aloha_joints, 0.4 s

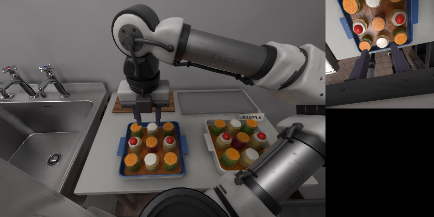R joints 41 114 -50 131 -46 100 -102, 448 156 226, 0 1 -100, 41 -91 -1, 42. Torso joints 595. Base. Head 22 45. Camera 245 30 509, 66 26 -71, 37 -93 0
[0.724, 1.984, -0.875, 2.286, -0.798, 1.746, -1.774, 0.38, 0.595, 0.000, 0.000, 0.000, 0.384, 0.786]

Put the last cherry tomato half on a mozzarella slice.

done
